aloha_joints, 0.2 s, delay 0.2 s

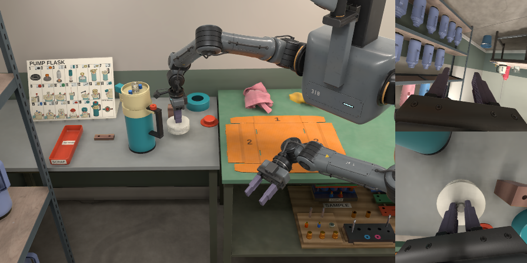R joints 112 21 120 100 49 14 -1, 303 -626 823, 0 -1 -100, -50 -87 1, 19. L joints 70 28 -97 118 -9 -89 106, 537 20 924, 92 0 -39, 0 100 0, 49. Torso joints 334. Base. Camera 1351 629 1876, -56 -60 -57, -72 69 -3
[1.230, 0.485, -1.696, 2.052, -0.166, -1.562, 1.848, 0.53, 1.961, 0.363, 2.093, 1.750, 0.854, 0.246, -0.013, 0.20, 0.334, 0.000, 0.000, 0.000]

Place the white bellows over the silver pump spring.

[1.229, 0.485, -1.695, 2.053, -0.166, -1.562, 1.848, 0.53, 2.141, 0.282, 1.959, 1.745, 0.923, 0.450, -0.003, 0.18, 0.334, 0.000, 0.000, 0.000]
